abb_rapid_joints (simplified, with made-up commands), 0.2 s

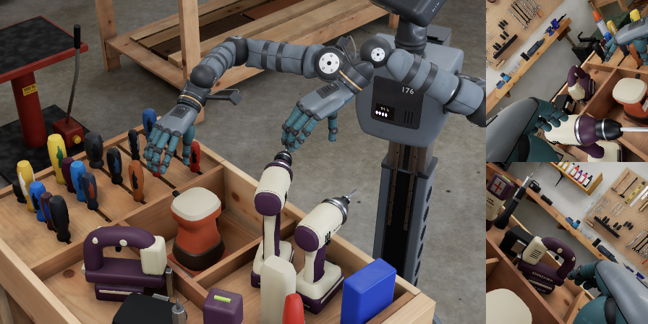R joints 35 87 -22 103 72 -44 21, 513 -397 1122, 42 0 -91, 91 0 42, 96, tips 15 -12 123, 21 106 124, 4 106 125, -13 107 122, -28 104 102. L joints 116 14 -74 78 90 -77 27, 473 -81 1265, 11 -8 -99, -73 67 -13, 88, tips 15 5 124, 21 -99 125, 4 -98 125, -12 -99 122, -28 -99 105. Torso joints 764. Camera 1693 415 2169, -71 -38 -59, -46 89 -2
T_ROB_R: MoveAbsJ [35.0,87.4,-21.9,103.4,72.1,-43.6,20.8], v10, fine, tool0;
T_ROB_R: g_MoveTo 96.0;
T_ROB_R: Set_thumb [14.9,-12.1,123.1];
T_ROB_R: Set_index [21.1,105.7,124.2];
T_ROB_R: Set_middle [3.9,106.4,125.3];
T_ROB_R: Set_ring [-12.6,106.7,121.6];
T_ROB_R: Set_little [-28.2,104.4,102.2];
T_ROB_L: MoveAbsJ [116.3,13.5,-73.7,77.5,90.4,-76.6,27.4], v10, fine, tool0;
T_ROB_L: g_MoveTo 88.2;
T_ROB_L: Set_thumb [15.1,4.8,124.3];
T_ROB_L: Set_index [21.0,-98.6,125.4];
T_ROB_L: Set_middle [4.1,-98.3,125.3];
T_ROB_L: Set_ring [-12.4,-98.9,121.6];
T_ROB_L: Set_little [-28.3,-99.1,105.1];
Set_torso [764.2];

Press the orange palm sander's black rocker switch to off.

T_ROB_R: MoveAbsJ [34.1,84.9,-22.6,102.3,68.2,-41.0,22.0], v100, fine, tool0;
T_ROB_R: Set_thumb [14.9,-12.0,123.1];
T_ROB_R: Set_index [21.1,105.6,124.3];
T_ROB_L: MoveAbsJ [113.2,12.5,-72.9,72.0,93.5,-72.3,13.4], v150, fine, tool0;
T_ROB_L: g_MoveTo 88.5;
T_ROB_L: Set_thumb [15.3,5.1,124.2];
T_ROB_L: Set_index [21.0,-98.3,124.9];
T_ROB_L: Set_middle [4.1,-97.8,125.2];
T_ROB_L: Set_ring [-12.5,-98.7,121.6];
T_ROB_L: Set_little [-28.2,-99.2,105.5];
Set_torso [765.1];
